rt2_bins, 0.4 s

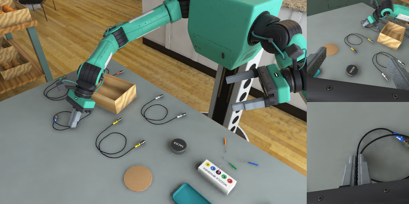R 808 -75 19, 56 9 -82, 18 -98 1, 3. L 463 346 269, 66 -65 -37, -70 -71 0, 110. Camera 922 599 640, -46 -61 -65, -80 60 -1

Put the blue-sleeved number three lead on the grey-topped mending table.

0 128 128 128 128 128 128 186 128 128 128 128 128 128 0
